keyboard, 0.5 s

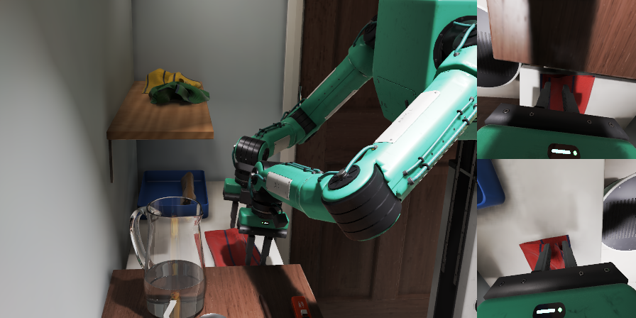R 16 590 1309, -13 99 -1, 99 14 9, 24. L 54 590 1107, -14 99 -2, -98 -14 -11, 24. Base. Camera 618, 1 30 96, 100 -2 0

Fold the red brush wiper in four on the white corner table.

R> d12 r26 s2 z6 L> d12 r26 s1 z6
